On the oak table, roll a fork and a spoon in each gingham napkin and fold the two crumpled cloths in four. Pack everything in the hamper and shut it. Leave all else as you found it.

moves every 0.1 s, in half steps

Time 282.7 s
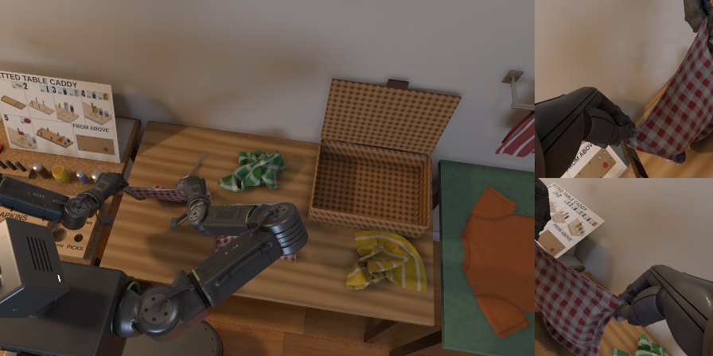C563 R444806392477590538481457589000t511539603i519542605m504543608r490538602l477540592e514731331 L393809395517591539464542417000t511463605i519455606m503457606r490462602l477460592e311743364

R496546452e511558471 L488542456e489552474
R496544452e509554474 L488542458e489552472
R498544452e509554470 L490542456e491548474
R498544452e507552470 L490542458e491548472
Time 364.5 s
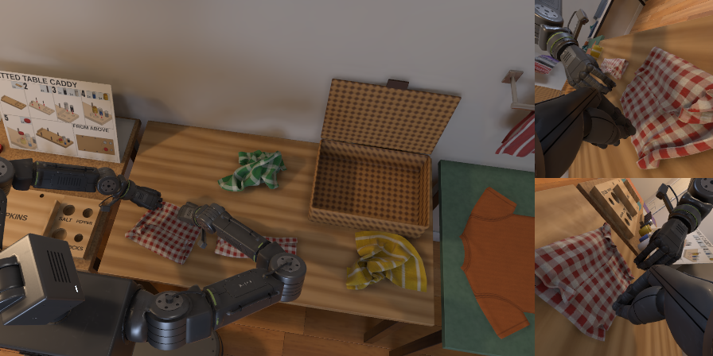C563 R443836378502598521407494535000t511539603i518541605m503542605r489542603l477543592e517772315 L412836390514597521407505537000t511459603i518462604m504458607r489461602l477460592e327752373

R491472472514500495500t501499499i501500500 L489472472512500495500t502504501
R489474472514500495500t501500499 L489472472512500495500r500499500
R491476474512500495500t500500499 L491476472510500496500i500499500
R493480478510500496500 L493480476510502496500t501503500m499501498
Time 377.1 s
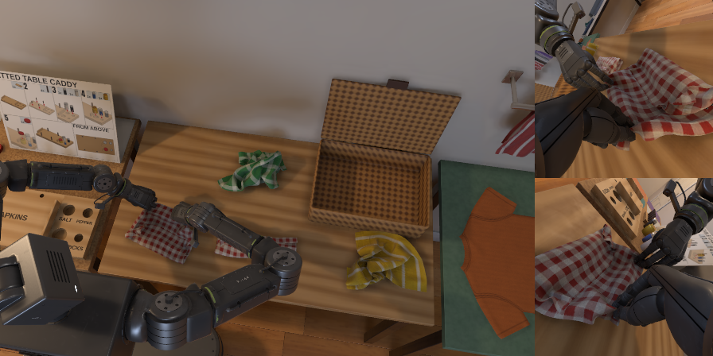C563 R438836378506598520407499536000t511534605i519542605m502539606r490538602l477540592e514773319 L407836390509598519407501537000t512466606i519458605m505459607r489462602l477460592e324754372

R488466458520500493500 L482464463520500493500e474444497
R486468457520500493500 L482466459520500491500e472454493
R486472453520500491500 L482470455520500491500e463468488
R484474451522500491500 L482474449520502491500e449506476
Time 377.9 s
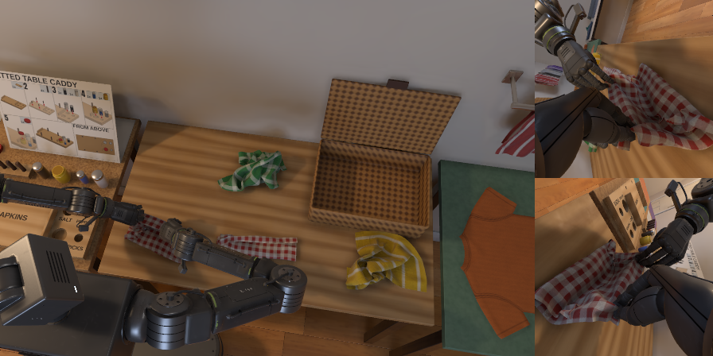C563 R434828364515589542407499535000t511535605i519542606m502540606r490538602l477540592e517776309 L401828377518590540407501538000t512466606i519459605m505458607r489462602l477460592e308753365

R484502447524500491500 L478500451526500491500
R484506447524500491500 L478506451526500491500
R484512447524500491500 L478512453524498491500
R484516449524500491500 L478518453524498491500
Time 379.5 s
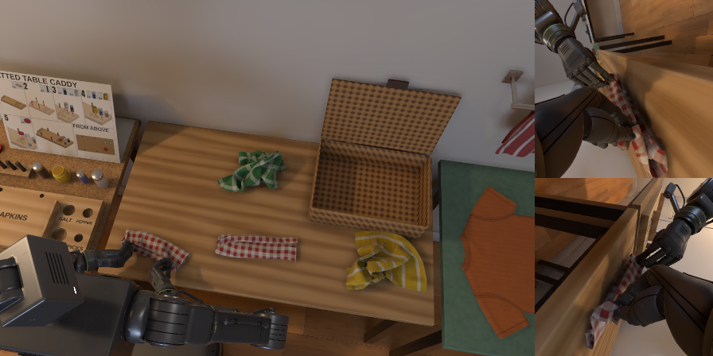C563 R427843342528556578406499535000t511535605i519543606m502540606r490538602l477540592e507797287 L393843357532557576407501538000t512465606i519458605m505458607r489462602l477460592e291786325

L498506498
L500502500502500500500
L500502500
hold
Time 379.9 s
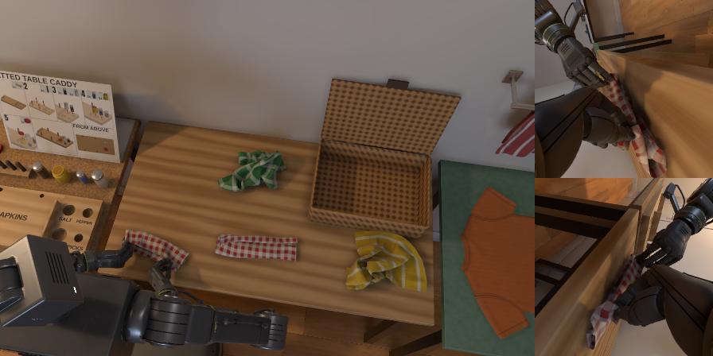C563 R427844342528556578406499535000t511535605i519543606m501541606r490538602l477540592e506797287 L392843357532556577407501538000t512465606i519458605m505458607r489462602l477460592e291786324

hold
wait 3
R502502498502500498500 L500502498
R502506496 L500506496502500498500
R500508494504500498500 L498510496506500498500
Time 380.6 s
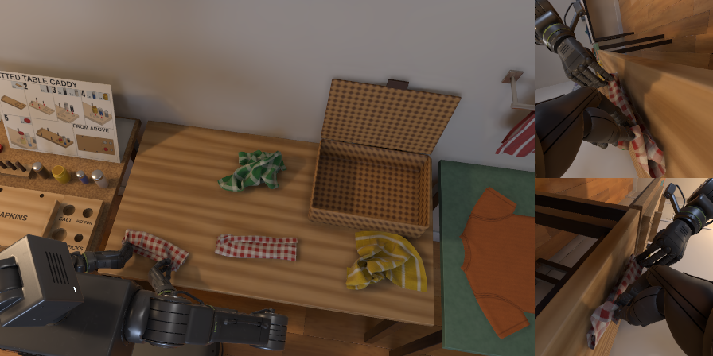C563 R426844342528555579406499535000t511535605i519543606m501541606r490538602l477540592e506797287 L392844356532555577407501538000t512465606i519458605m505458607r489462602l477460592e291787323

R500512494506500498500 L498512496508500498500
R500512492508500498500 L498514494508500498500
R500512494508500496500 L498514494506500498500
R500510494 L498512494506500498500
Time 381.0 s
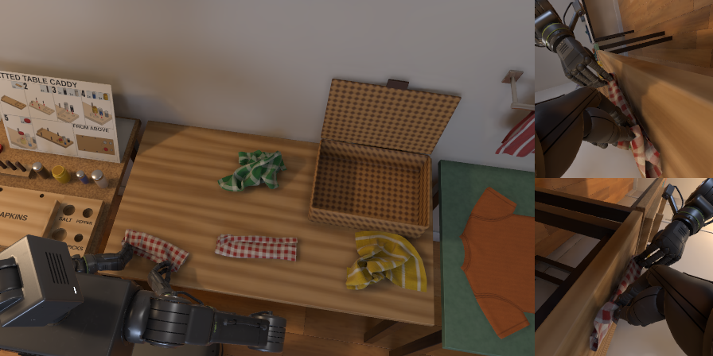C563 R426846341529551581406499534000t511535605i519543606m501540606r490538602l477540592e505798286 L392845356533552579407501538000t512465606i519458605m505458607r489462602l477460592e291789319

R502510496504500498500
L500506498
L500504500502500500500
R502502500
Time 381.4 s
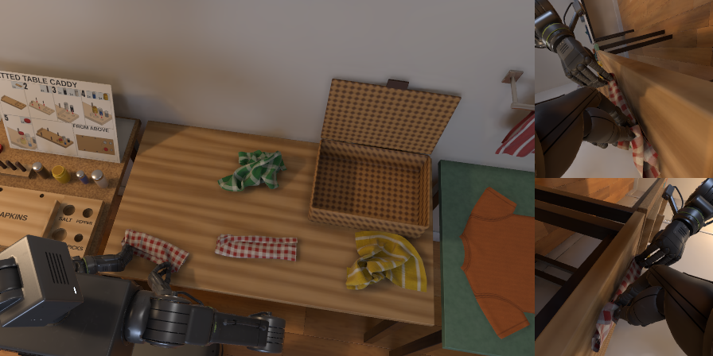C563 R426846341529550582406499534000t511535605i519543606m501541606r490538603l477540592e505798285 L392846355533550580408501538000t512465606i519458605m505458607r489462602l477460592e291790316

hold
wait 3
R502500498t505528485i497482491m503491494r499501500l499501500 L500500498t504468484i496517492r500499500l500499500
R500500496t503515492i498493496m502498497r499508501l498507501 L500498496t502482492i498505497m499503496r499492501l500495500
R500500494t502495499i499509501m501512499r499515501l498516501 L498498494t501504498i499491500m499487500r498482502l498482501
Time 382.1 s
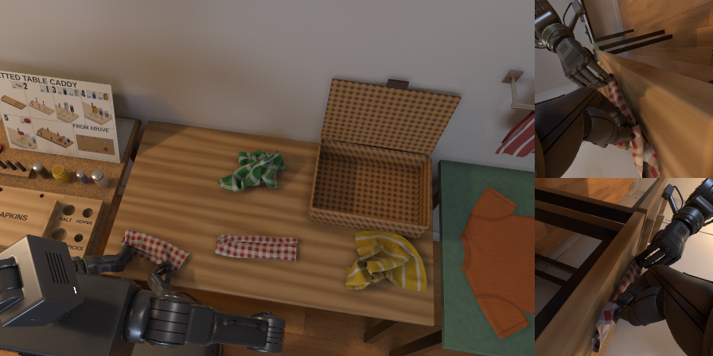C563 R426846340529550581406499534000t511536604i518544606m502542606r489542603l476543592e505799285 L392846355533550580407501538000t512466606i519458605m505457606r489458602l477457592e291790316

R500500494t502484500i499514500m501515499r499519500l500517501 L498498494t501514499i499487500m498484499r500484500l500481500
R500498494t502481501i499515499m501513499r500514499l501514500 L498498494t502516499i499482500m499484500l500485500
R498498494t500486501i500511499m501510500r501509499l501507499 L500498494t501515500i499486499m499492499r502493499l501493499
R498498494t500495500i500505499l501504499 L500498492t500506500i500493500
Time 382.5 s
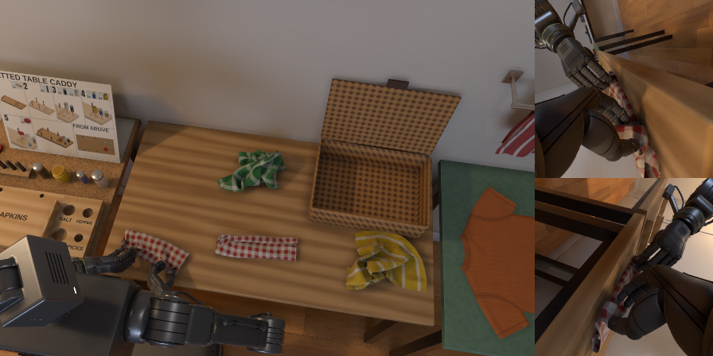C563 R426846340529550581406499534026t513519604i517559605m503558605r489558602l476559592e505799285 L391846354533550580407501538027t513481604i517441605m503441605r489443602l477440592e291790315

R498498494i500501500 Li500499500
Ri500499500 L498500494t500499500
hold
hold
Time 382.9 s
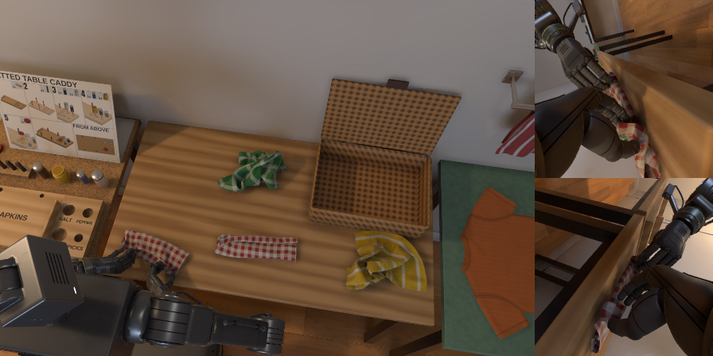C563 R425846339529550581406499534027t513520604i517559605m503559605r490560602l477561592e504799285 L391846354533550580407501538027t513480604i517441605m503441605r490441602l477439592e290790315

R500500498m500499500
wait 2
R497492488496498502500 L498490490496502500500
R495482480492496506500 L493482480490504500500
R495474474484496511500 L489472474482506503500
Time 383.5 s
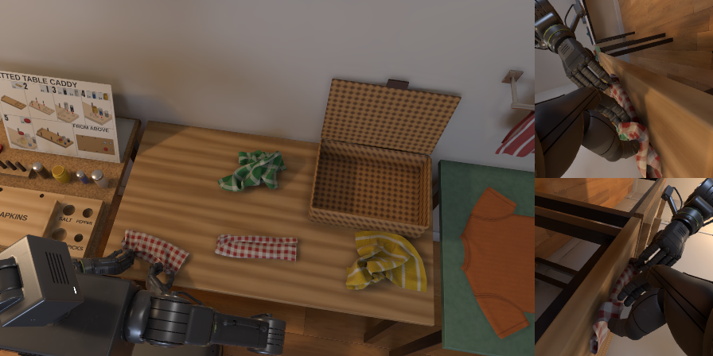C563 R425845337527553580406498533026t513520604i517559605m503558605r490560602l477561592e505798284 L391845352534553578408502539027t513480604i517441605m503441605r490441602l477439592e290788315

R501470474479494513500 L487466475476506505500
R509470482471496513500 L489466480470504507500
R518472491469498513500 L491470488466502512500
R522474497467500514500 L494472496465502514500
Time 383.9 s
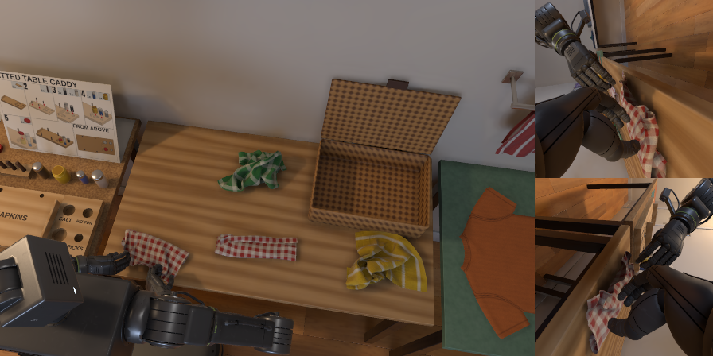C563 R426841334522566572405496532026t513520604i517559605m503558605r490560602l477561592e510794284 L389840349533566568409504540027t513480604i517441605m503441605r490441602l477439592e287781324

R524476501465500514500 L494474500465502514500
R526476503465500514500 L494474500465500514500
R526478503465500514500 L494474500465500514500
R526478503467500514500 L494474502463500514500
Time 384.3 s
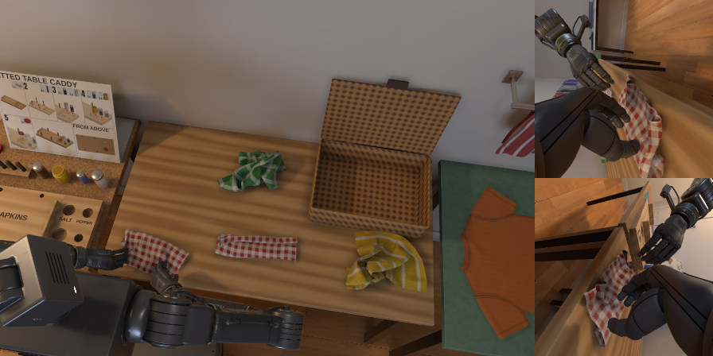C563 R430838334516580557406496533026t513520604i517559605m503558605r490560602l477561592e516786287 L388836349528580554408505540027t513480604i517441605m503441605r490441602l477439592e287773334

R524480503469500513500 L494474502463500514500
R518486503476500509500 L494474502463500514500
L494474502467500514500
R504496500494500502500 L496480500474500511500
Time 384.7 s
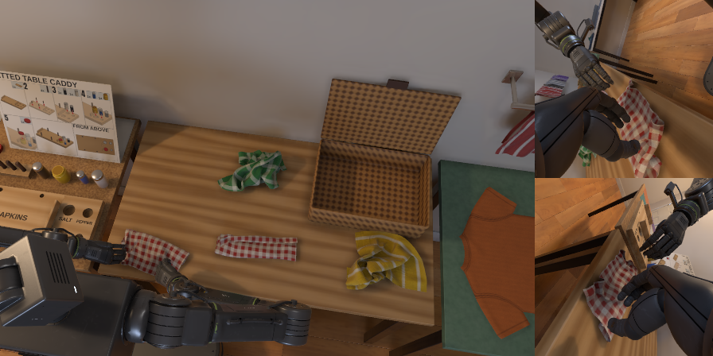C563 R433836335512588547406495533026t513520604i517559605m503558605r490560602l477561592e520780289 L387833349521590537408506539027t513480604i517441605m503441605r490441602l477439592e289764343

hold
hold
hold
hold
hold
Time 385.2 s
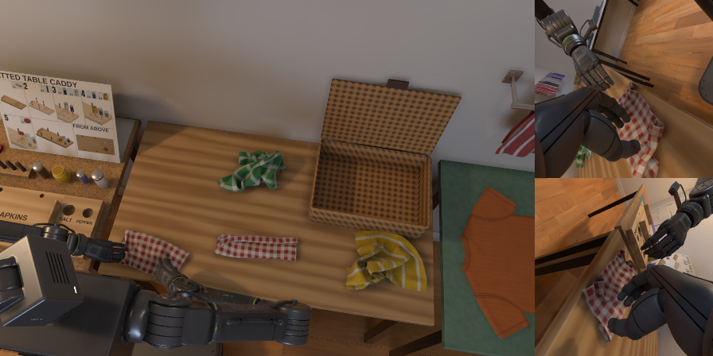C563 R433836335512588547406495533026t513520604i517559605m503558605r490560602l477561592e520779289 L387832349519592533408505539027t513480604i517441605m503441605r490441602l477439592e290762346

R500496498e502494506 L500496498e502492504
R500484498e502482506 L500484498e500480504
R500466498e502464506 L500464498e500462502
R500446498e502450504 L500446498e500448500
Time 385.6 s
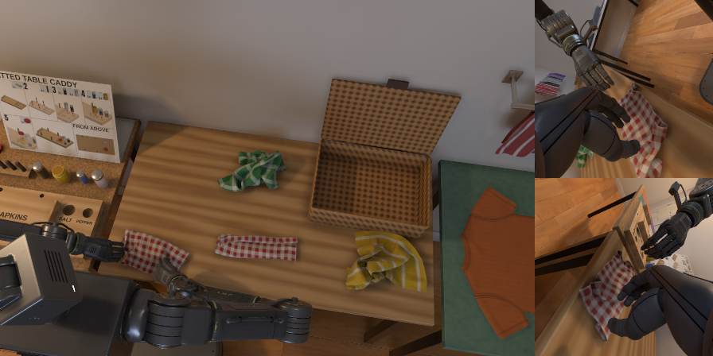C563 R433833335512588547406495533026t513520604i517559605m503558605r490560602l477561592e520777290 L387829349519592533408505539027t513480604i517441605m503441605r490441602l477439592e290759346

R500432498e502440502 L498432498e498438500
R500432498e502438502 L498434498e498436500
R500436498e500440500 L500436498e500438500
R500440498e500442500 L500440498e500440502
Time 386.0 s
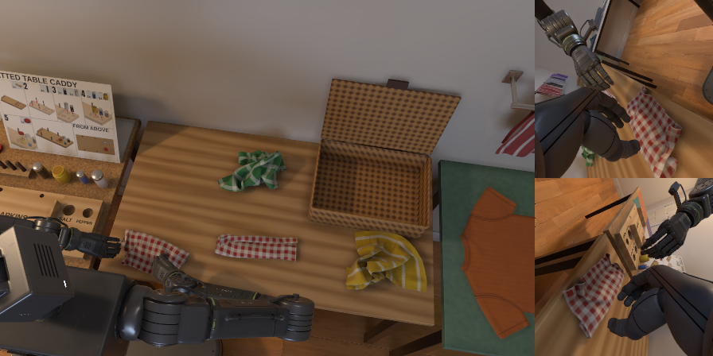C563 R433822335512588547406495533026t513520604i517559605m503558605r490560602l477561592e520767290 L386818349519592533408505539027t513480604i517441605m503441605r490441602l477439592e290749346

R500446498e498444500 L500446498e502444502
R500458498e498450500 L500458498e502452502
hold
hold
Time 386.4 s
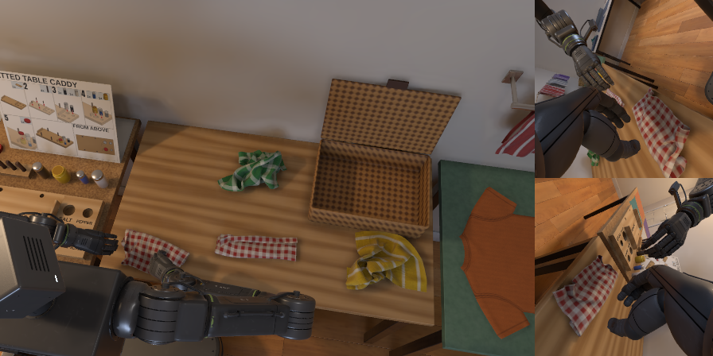C563 R433816335512588547406495533026t513520604i517559605m503558605r490560602l477561592e520759290 L386812349519592533408505539027t513480604i517441605m503441605r490441602l477439592e290741346

hold
hold
R496500504496508502500t500498500i500502500m500503500r500502500l500502500 L496498502498498498500
R494504510492514506500t500492500i500508500m500508500r500508500l500508500 L492500506496496498500
R491508518488524511500t500487500i500513500m500513500r500511500l500513500 L489500513494492496500
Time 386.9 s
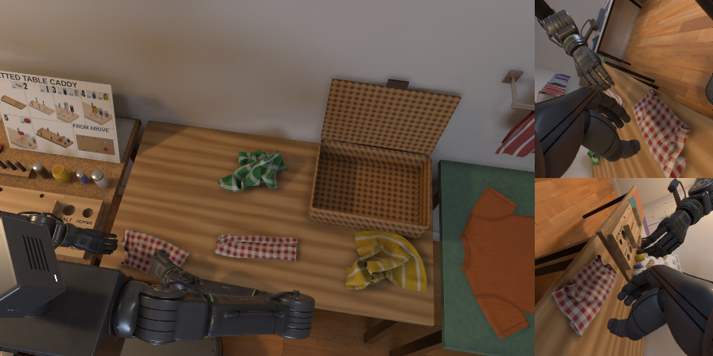C563 R433816335512589545407494536031t513518604i517561605m503561605r490562602l477563592e519760291 L386812349520592533408506538027t513480604i517441605m503441605r490441602l477439592e290741346

R489510525485530513500t500483500i500517500m500516500r500516500l500515499 L485502517492490496500
R487510529483536513500t500485500i500514500m500514500r500514500l500512497 L483502519490490496500
R485510529483536513500i500509500 L481502521490488496500
R487510531483538513500 L483500519490488496500
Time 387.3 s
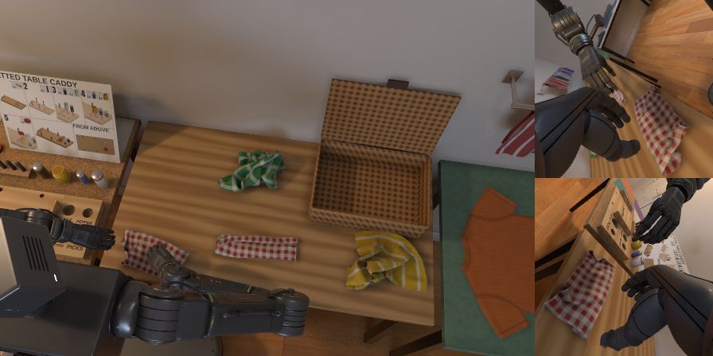C563 R431818339513593534415492553066t513500604i518579605m503578605r490579602l477578591e516765293 L384812352520594529406510532027t513480604i517441605m503441605r490441602l477439592e289738345

R487510531483538515500m500502500 L483500521490488496500
R487510529483538515500 L483500519490488496500
R487512529483536515500 L483500521490488496500
R489512529483536515500 L481502521490488496500
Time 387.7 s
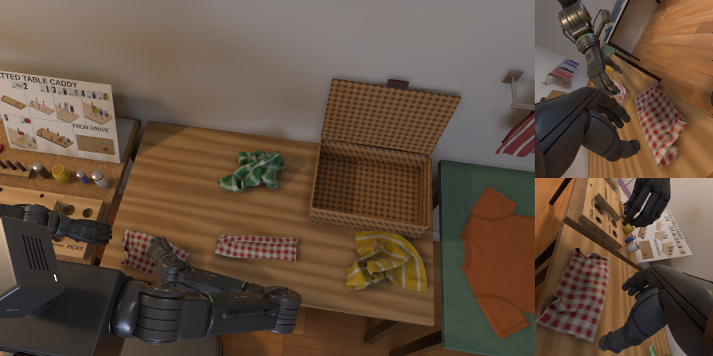C563 R429820344511597522429492570069t513498604i518580605m503580605r490580602l477578591e512770295 L381813355520595525404514525027t513480604i517441605m503441605r490441602l477439592e287735345

R489512531483536513500 L481502521490488496500
R487512529483538513500 L483502519490490496500
R487514529483538513500 L483500521490490496500
R487514527483538515500e471524517 L483500519488490497500
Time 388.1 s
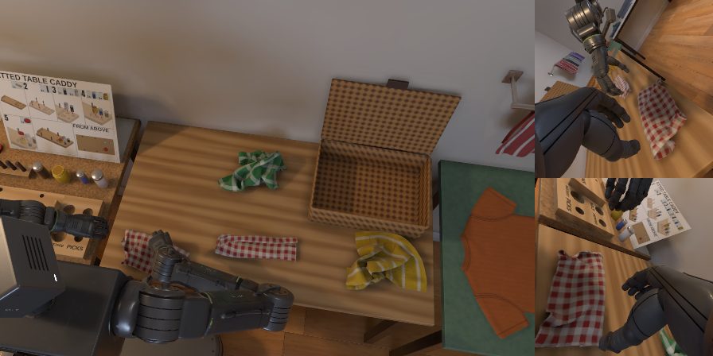C563 R427823349507599510445495583069t513498604i518580605m503580605r490580602l477578591e507775298 L378813359521596520403517519027t513480604i517441605m503441605r490441602l477439592e288731346

R487516525483538515500 L481500521490488496500
R487516523487538513500 L483502525492486496500
R487518521490540508500 L483502523492486496500e519464525
R485520519494540504500 L483502521490488496500e513472517
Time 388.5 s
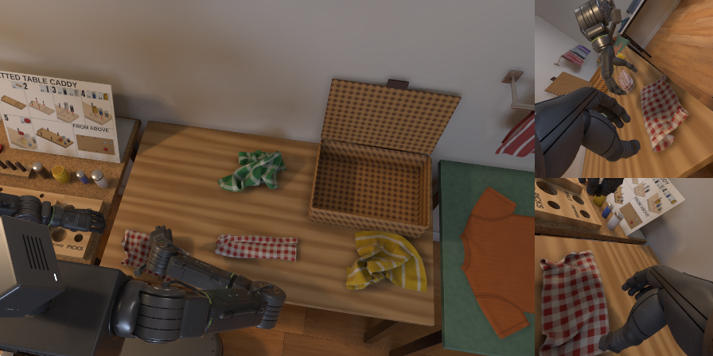C563 R424825353501600501464499593069t513498604i518580605m503580605r490580602l477578591e502779300 L375813363522596516403520511027t513480604i517441605m503441605r490441602l477439592e290725350

R485520517498542502500 L481500519488488497500e506482508
R483522515500542500500 L481500519488490497500e498494496
R483522513500544500500 L481502517488490497500e491502488
R479522513502544500500e431544483 L481502517488490497500e492504490
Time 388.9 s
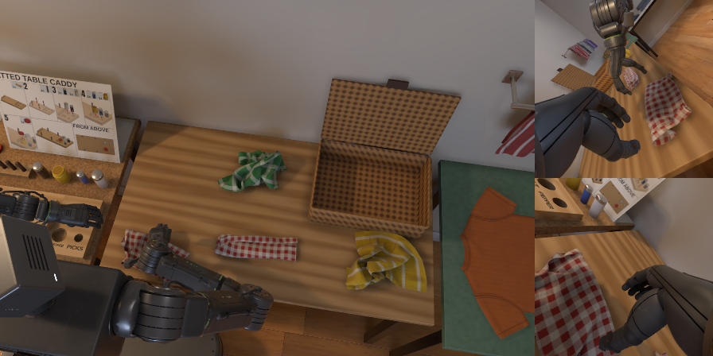C563 R422829355500600499487501599069t513498604i518580605m503580605r490580602l477578591e494785299 L372814366523597512403523504027t513480604i517441605m503441605r490441602l477439592e290723350

R479522513502544502500e397564433 L481502517488488497500
R481524513502544500500e374566404 L481502519488488497500
R484528509500544500500e361560398 L483500519490488496500
R488528507500542498500e372540418 L483500519492490498500
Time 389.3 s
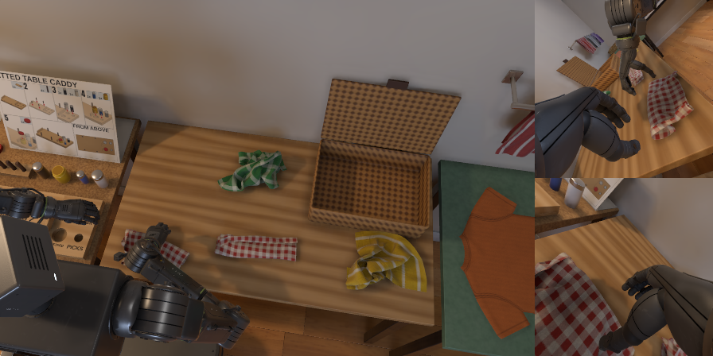C563 R418833358499600500511500599069t513498604i518580605m503580605r490580602l477578591e477795288 L369814369524597507403525496027t513480604i517441605m503441605r490441602l477439592e289723349

R490526504500538498500e389526441 L487500517492490498500
R490520504500532498500e410514462 L489502515492492498500
R492516504500526498500e433508475 L492500510494492498500
Re457504486 L494500506
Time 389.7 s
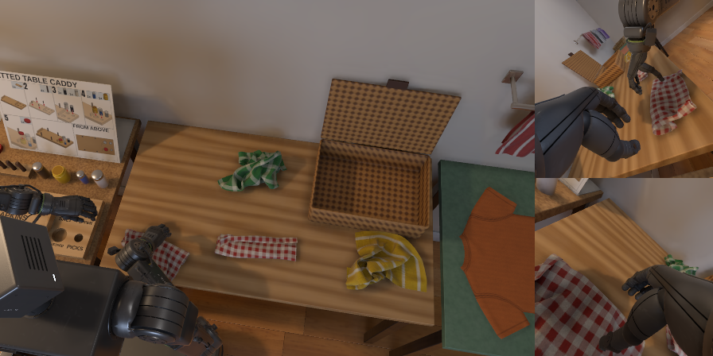C563 R416836359500600499530501595069t513498604i518580605m503580605r490580602l477578591e461798280 L367814372525597504404526490027t513480604i517441605m503441605r490441602l477439592e289723349

hold
hold
L502498498500500500500
hold
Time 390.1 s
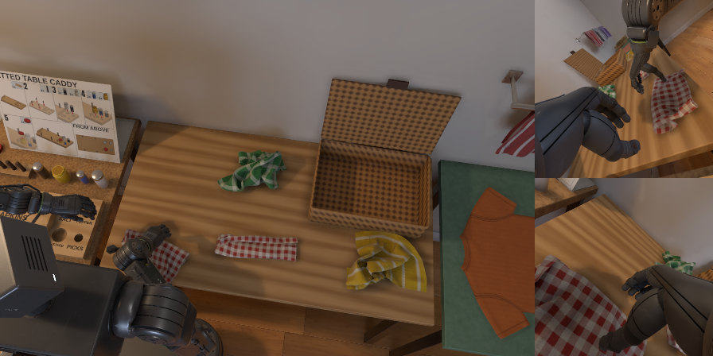C563 R416837359500600500533500594069t513498604i518580605m503580605r490580602l477578591e458799280 L367815372526597503404526489027t513480604i517441605m503441605r490441602l477439592e289723349

hold
hold
hold
L504498496
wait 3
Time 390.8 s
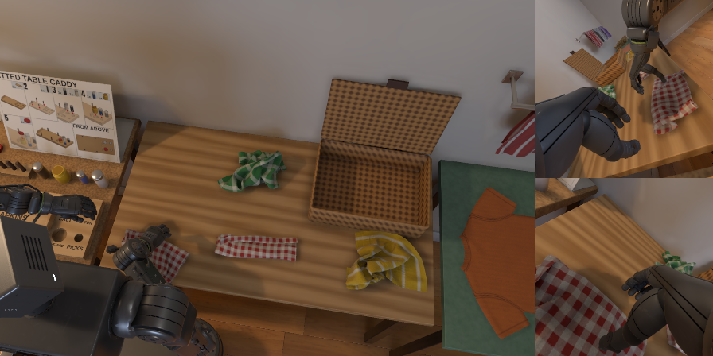C563 R416837359500600500533500594069t513498604i518580605m503580605r490580602l477578591e458799280 L367814372526597503404526489027t513480604i517441605m503441605r490441602l477439592e289723349

hold
R500506498 L502500498
R500514498500502500500
R502524498
R502530498500504500500
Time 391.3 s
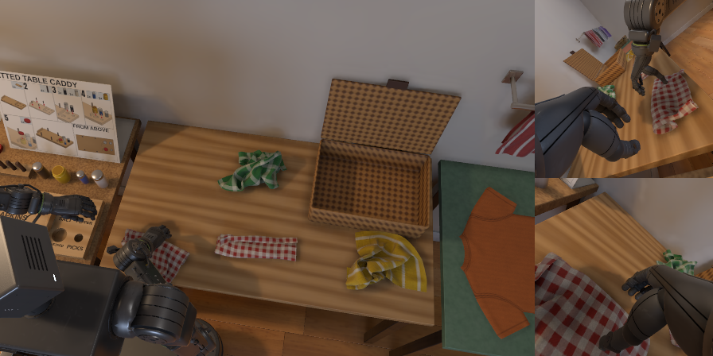C563 R416840359500600499534501594069t513498604i518580605m503580605r490580602l477578591e458799280 L367815372526597503404526489027t513480604i517441605m503441605r490441602l477439592e289723349

R502536498
R502536498502504500500
R502536496
R502532496
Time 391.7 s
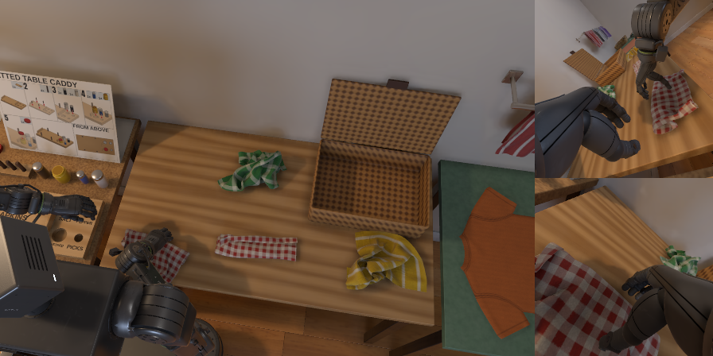C563 R416845359500600500536500593069t513498604i518580605m503580605r490580602l477578591e457799279 L367815372526597503404526489027t513480604i517441605m503441605r490441602l477439592e289723349

R502526498500502502500
R502522498
hold
hold
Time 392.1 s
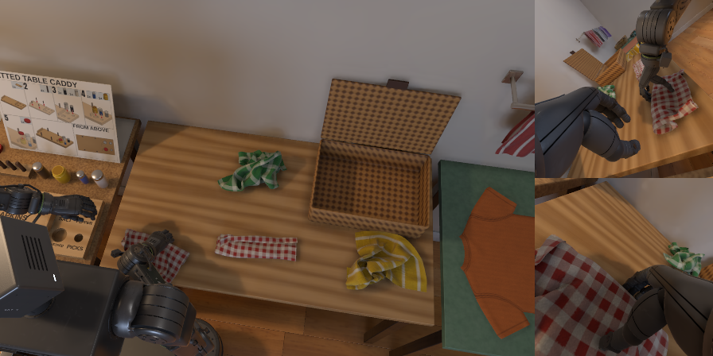C563 R416849359500600500536500593069t513498604i518580605m503580605r490580602l477578591e457799279 L367815372526597503404526489027t513480604i517441605m503441605r490441602l477439592e289723349

L502498498
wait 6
Rt500506500i500495500m500495500r500496500l500495501
hold
Rt500506500i500495500m500495500r500496500l500495501
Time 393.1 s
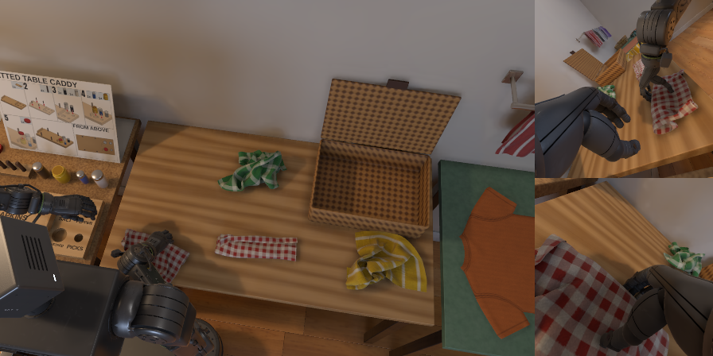C563 R416849359500600500536500593062t513502604i517576605m503577605r490577602l478572592e457799279 L367815372526597503404526489027t513480604i517441605m503441605r490441602l477439592e289723349

Rt500506500i500495500m500495500r500496500l499499499
Rt500506500i500495500m500495500r500496500l499501499
Rt500505500i500495500m500495500r500495500l499502499
Rt500505500i500495500m500495500r500495500l499502498
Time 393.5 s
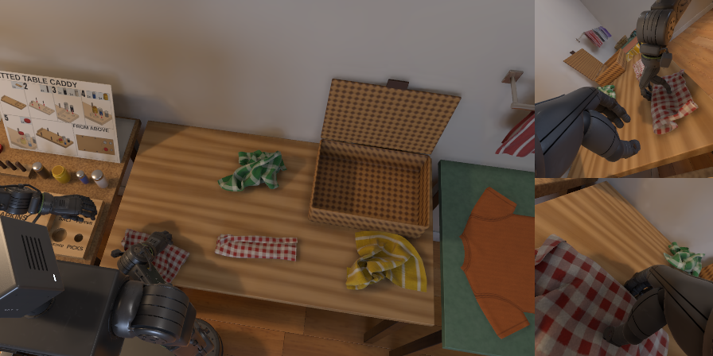C563 R416849359500600500536500593050t513509604i517571605m503571605r490572602l478568593e457799279 L367815372526597503404526489027t513480604i517441605m503441605r490441602l477439592e289723349

Rt500505500i500495500m500495500r500495500
Ri500495500m500495500r500495500l499504499
Rt500504500i500495500m500495500r500495500l500506499
Rt500504500i500495500m500495500r500495500
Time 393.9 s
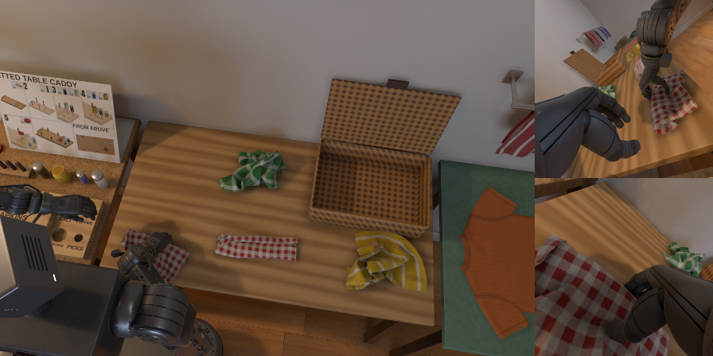C563 R416849359500600500536500593039t513513604i517565605m503565605r490566602l477573592e457799279 L367815372526597503404526489027t513480604i517441605m503441605r490441602l477439592e289723349

Rt500504500i500495500m500495500r500495500
Rt500504500i500495500m500495500r500495500l500501500
Rt500504500i500495500m500495500r500495500
Ri500495500m500495500r500494500
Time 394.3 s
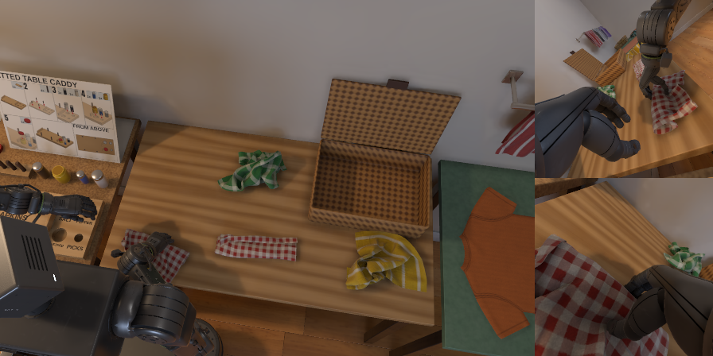C563 R416849359500600500536500593029t513518604i517559605m503559605r490561602l477576591e457799279 L367815372526597503404526489027t513480604i517441605m503441605r490441602l477439592e289723349

Rt500503500i500495500m500495500r500494500
Rt500503500i500495500m500495500r500494500
Rt500504500i500495500m500495500r500494500
Ri500495500m500494500r500494500
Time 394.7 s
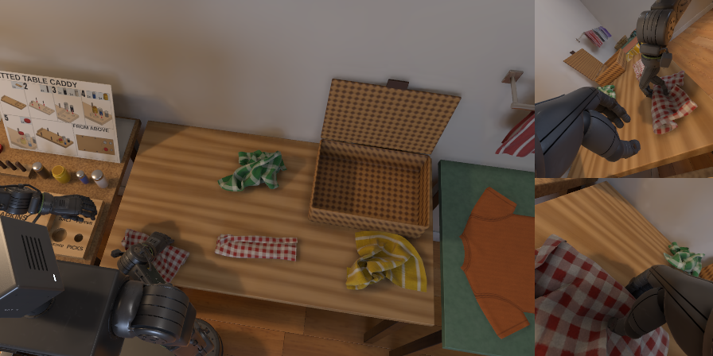C563 R416849359500600500536500593019t513521604i517553605m503553606r490554603l477575592e457799279 L367815372526597503404526489027t513480604i517441605m503441605r490441602l477439592e289723349

Rt500504500i500494500m500494500r500494500
Rt500504500i500494500m500494500r500494500
Ri500494500m500494500r500494499
Rt499505500i500494500m500494500r500493499
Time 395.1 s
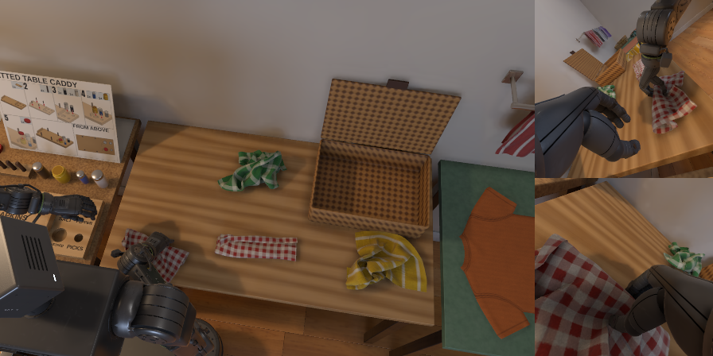C563 R416849359500600500536500593010t513524605i517546606m503546606r490547603l477575592e457799279 L367815372526597503404526489027t513480604i517441605m503441605r490441602l477439592e289723349

Rt499505500i500494499m500494500r500494499
Rt500506499i500493498m500494499r500495500
Rt500504499i500496499m500497499r500494500
Rt500510498i500493498m500496498r500496500
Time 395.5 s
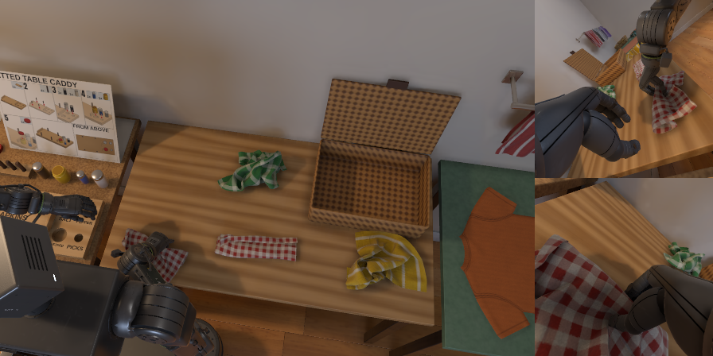C563 R416849359500600500536500593008t513523605i518544606m503543607r490541603l477575592e457799279 L367815372526597503404526489027t513480604i517441605m503441605r490441602l477439592e289723349

Rt501516496i499491497m501495497
Rt501519494i499489496
Rt501520494m501494497
R502500498
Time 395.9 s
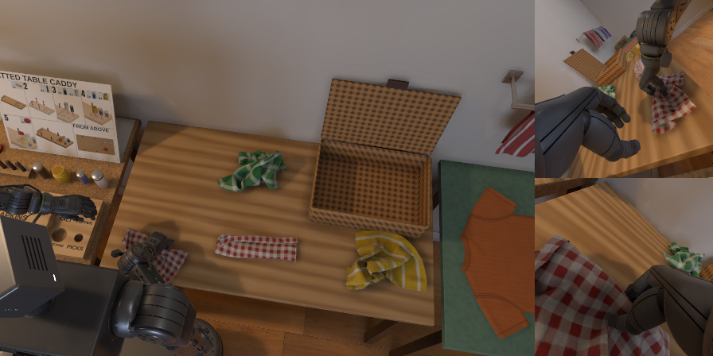C563 R416849359500600500536500593007t513523605i519544606m504542606r489540603l477575592e457799279 L367815372526597503404526489027t513480604i517441605m503441605r490441602l477439592e289723349

hold
hold
hold
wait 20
R502496500
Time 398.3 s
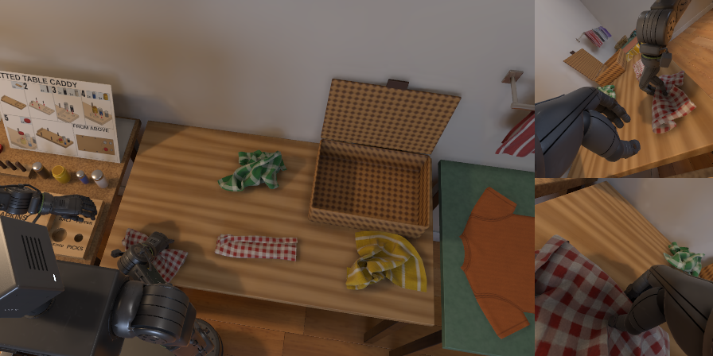C563 R416849359500600500536500593007t513523606i519543606m504542606r489540603l477575592e457799279 L367815372526597503404526489027t513480604i517441605m503441605r490441602l477439592e289723349

R502492500
R502486502
R502482502
R502480502
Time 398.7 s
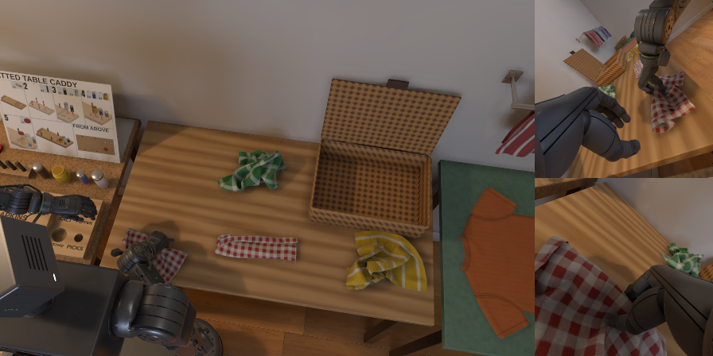C563 R416847360500600500536500593007t513523606i519542606m504542606r489539603l477575592e457799279 L367815372526597503404526489027t513480604i517441605m503441605r490441602l477439592e289723349

R504480502
R504480502
R504480504
R502480504
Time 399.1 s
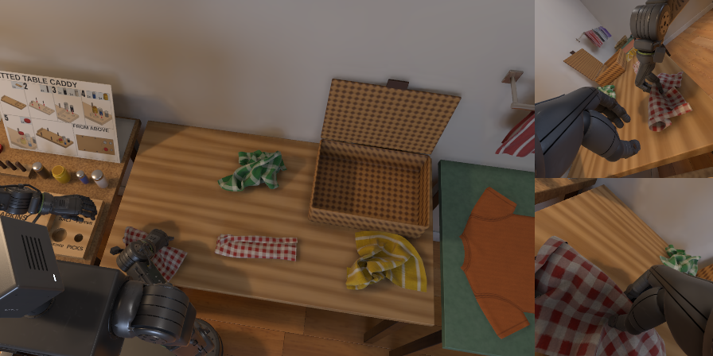C563 R417844360500600500536500593007t513523606i519542606m504542606r489539603l477575592e457799279 L367815372526597503404526489027t513480604i517441605m503441605r490441602l477439592e289723349

R502482504
R502484502
R502488500
hold
